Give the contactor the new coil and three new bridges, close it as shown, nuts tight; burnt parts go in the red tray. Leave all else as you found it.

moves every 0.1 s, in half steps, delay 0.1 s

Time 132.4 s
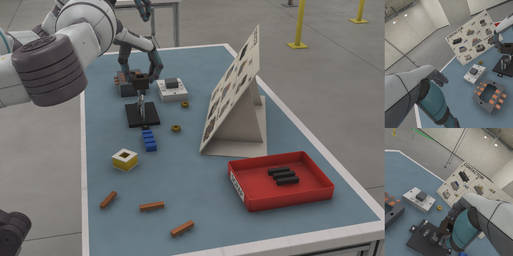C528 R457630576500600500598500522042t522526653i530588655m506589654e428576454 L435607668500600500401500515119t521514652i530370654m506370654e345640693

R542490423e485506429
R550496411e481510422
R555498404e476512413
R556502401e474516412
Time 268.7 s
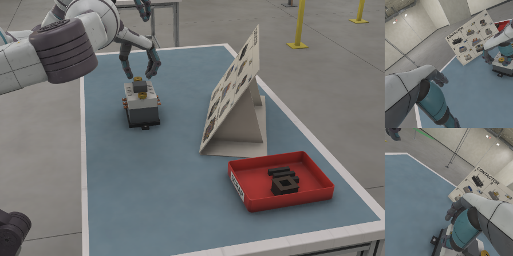C528 R451637600499600500598501522039t522528653i534588655m509588654e429575477 L435607668500600500401500515119t521514652i530370654m506370654e344640693

R489498449
R513500437t498499500
R516502435m498489498
R545500460t499499500m499488497e499504462
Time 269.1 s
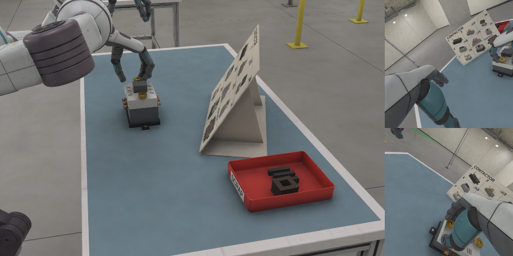C528 R448637591500600501597500522044t522529653i535593655m509594656e429573470 L436607668500600500401500515119t521514652i530370654m506370654e344640693

R575502490i498492499m500495499e502510490
R555500525i499494499m500501500e503506526
R513502547i500499500
R490500560
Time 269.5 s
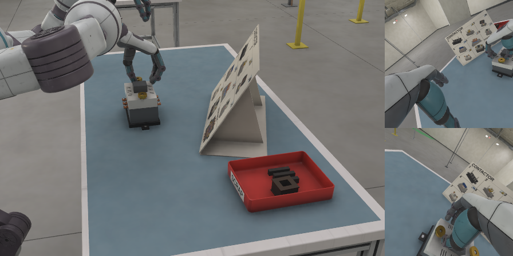C528 R458637590499600500598501522040t519526653i534587654m509586654e429575467 L435607667500600501401500515119t521514652i530370654m506370654e344640693

R486498561
R454500541t508509500e496488542
R424502509t505509499
R443500472t501502500
